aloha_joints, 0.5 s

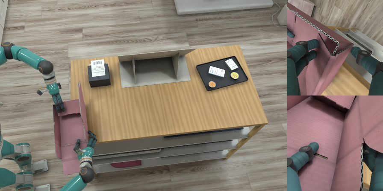R joints 55 48 -37 80 122 -59 -14, 537 -80 851, 4 92 -39, 90 14 42, 59, tips 0 -38 145, 12 38 147, -12 38 147. L joints 53 60 -30 114 91 -76 -22, 435 128 871, -1 -57 -82, -28 79 -55, 59, tips 0 38 145, 12 -36 146, -12 -41 147. Torso joints 437. Base. Camera 697 -610 2203, 14 45 -88, 96 -27 1
[0.922, 1.039, -0.528, 1.984, 1.596, -1.326, -0.387, 0.47, 0.000, 0.038, 0.145, 0.012, -0.036, 0.146, -0.012, -0.041, 0.147, 0.961, 0.843, -0.640, 1.405, 2.134, -1.025, -0.250, 0.47, 0.000, -0.038, 0.145, 0.012, 0.038, 0.147, -0.012, 0.038, 0.147, 0.437, 0.000, 0.000, 0.000]

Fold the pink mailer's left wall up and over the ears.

[0.944, 1.038, -0.545, 1.998, 1.545, -1.328, -0.432, 0.36, 0.000, 0.030, 0.145, 0.012, -0.029, 0.145, -0.012, -0.036, 0.146, 0.955, 0.836, -0.645, 1.400, 2.115, -1.015, -0.273, 0.52, 0.000, -0.046, 0.146, 0.012, 0.034, 0.146, -0.012, 0.038, 0.147, 0.436, 0.000, 0.000, 0.000]
